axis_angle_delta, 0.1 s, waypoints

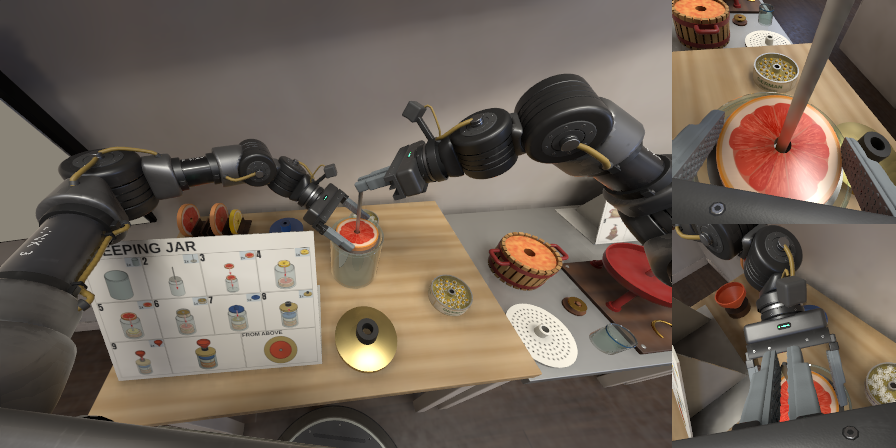R 522 -12 303, 27 78 -56, 94 -33 0, 8. L 523 -7 166, -28 -83 -48, -95 32 0, 97. Base. Head 5 45. Camera 131 7 578, 70 6 -71, 9 -100 0

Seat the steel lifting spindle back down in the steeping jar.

right position: 0.0 0.0 0.0; rotation: 0.36 0.26 0.89 0.2; gripper: 0.0
left position: 0.0 0.0 0.0; rotation: 0.99 -0.02 0.11 0.6; gripper: 11.0
base: 0.0 0.0 0.0
head: -0.3 0.1
